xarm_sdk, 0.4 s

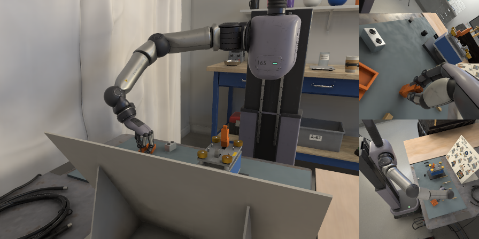R 447 -323 784, 0 0 -100, -2 100 0, 7, tips 12 29 105, 20 48 106, 6 50 105, -8 34 48. Base. Camera 1098 141 1146, -85 -43 -31, -45 89 0
arm.set_servo_cartesian([447.2, -322.8, 784.2, 179.8, -0.1, -179.0])
arm.set_gripper_position(79)
arm.move_thumb(12.2, 28.9, 104.5)
arm.move_index(20.5, 48.2, 105.6)
arm.move_middle(5.6, 49.7, 104.9)
arm.move_ring(-8.4, 34.3, 48.3)
base.move(0.0, 0.0, 0.0)

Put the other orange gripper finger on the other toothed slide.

arm.set_servo_cartesian([447.0, -322.4, 797.8, 179.8, -0.1, -178.0])
arm.set_gripper_position(0)
arm.move_thumb(14.1, 42.2, 100.0)
arm.move_index(19.0, 41.8, 103.2)
arm.move_middle(4.9, 45.6, 103.0)
arm.move_ring(-8.4, 35.7, 46.5)
base.move(0.0, 0.1, 0.0)
